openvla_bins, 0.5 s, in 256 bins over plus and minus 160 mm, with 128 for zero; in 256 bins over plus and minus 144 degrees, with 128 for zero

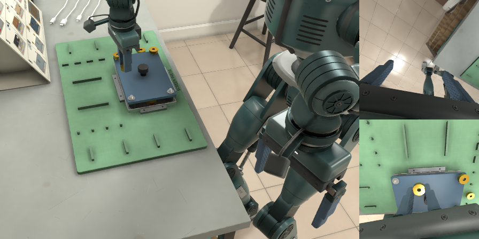R -150 -154 1189, -4 72 70, -45 -63 63, 25. L 165 107 648, -3 72 70, -58 -58 57, 110. Base. Camera 842, 3 -72 -70

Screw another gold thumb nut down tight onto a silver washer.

143 162 94 129 112 113 0 128 128 128 128 128 128 255 128 128 128
